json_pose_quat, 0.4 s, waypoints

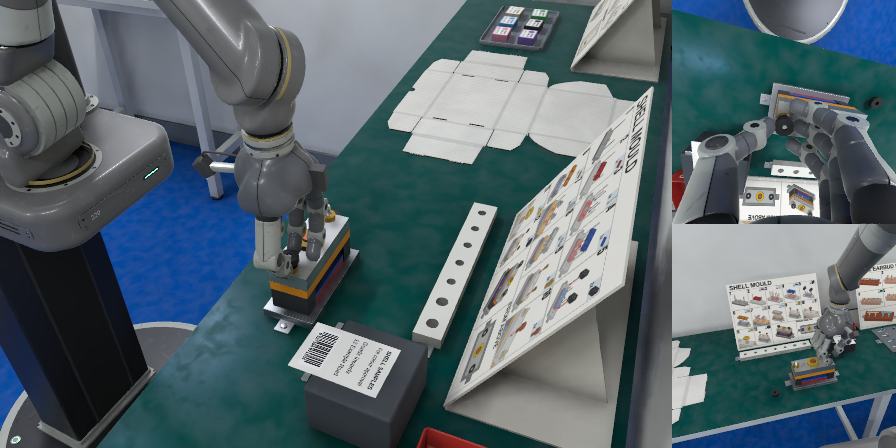R 482 9 116, -1 7 -100, -21 97 8, 22, tips 0 -23 176, 30 16 177, 0 23 179, -30 14 177. Camera 870 -524 670, -40 68 -61, 88 47 -5
{"arm": {"position": [0.482, 0.009, 0.116], "rotation": [0.003, 0.107, -0.994, -0.038], "gripper": 0.022, "thumb": [0.000, -0.023, 0.176], "index": [0.030, 0.016, 0.177], "middle": [0.000, 0.023, 0.179], "ring": [-0.030, 0.014, 0.177]}}

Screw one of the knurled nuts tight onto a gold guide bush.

{"arm": {"position": [0.482, 0.011, 0.115], "rotation": [-0.010, -0.264, -0.964, -0.040], "gripper": 0.008, "thumb": [0.000, -0.022, 0.175], "index": [0.030, 0.019, 0.177], "middle": [0.000, 0.017, 0.177], "ring": [-0.030, 0.018, 0.177]}}
